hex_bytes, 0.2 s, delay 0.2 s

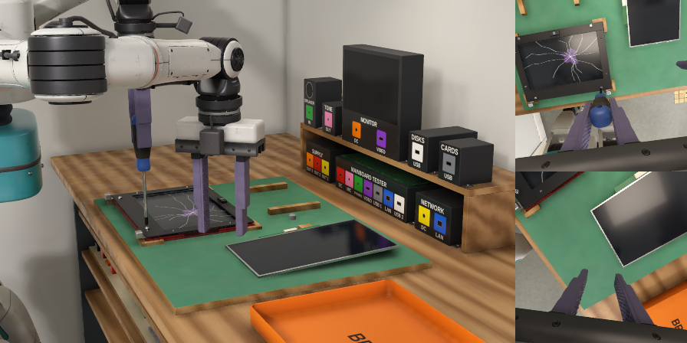R -61 391 1166, 0 100 0, 95 0 -30, 50. L -209 293 1358, 0 100 0, 37 0 -93, 31. Base. Camera 489, 0 25 97, 100 2 0

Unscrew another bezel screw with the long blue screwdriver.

8008008008008008009B68077FD800800803D7FFF3800800800
